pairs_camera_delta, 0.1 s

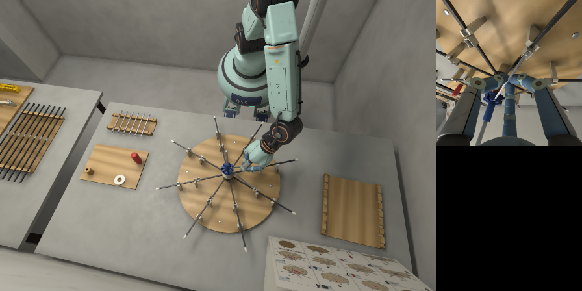R 101 81 896, -38 51 77, 19 86 -48, 2, tips 0 -10 146, 6 5 145, -6 5 145. Base. Camera 929, -5 -47 -88

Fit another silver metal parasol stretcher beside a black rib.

grip=-1 thumb thumb_x=+0 thumb_y=-2 thumb_z=-1 index index_x=+3 index_y=+0 index_z=+0 middle middle_x=-4 middle_y=+0 middle_z=+0 | base forward=+0 left=+0 turn_left=+0.0
